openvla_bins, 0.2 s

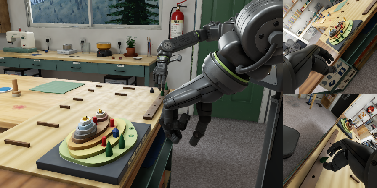R 103 -33 1126, -1 95 30, -29 29 -91, 27, tips 12 19 104, 20 59 105, 5 59 105, -8 34 55, -17 33 50. L 73 72 385, -1 96 30, 86 16 -49, 15, tips 13 -25 105, 20 -54 105, 6 -53 106, -8 -34 56, -18 -33 50. Base. Camera 366, 1 -96 -30

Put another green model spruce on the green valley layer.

128 138 131 128 128 128 87 128 128 128 128 128 128 128 128 128 128 128 128 128 128 128 128 128 128 128 128 128 48 128 128 128 128 128 128 128 128 128 128 128 128 128 128 128 128 128 128
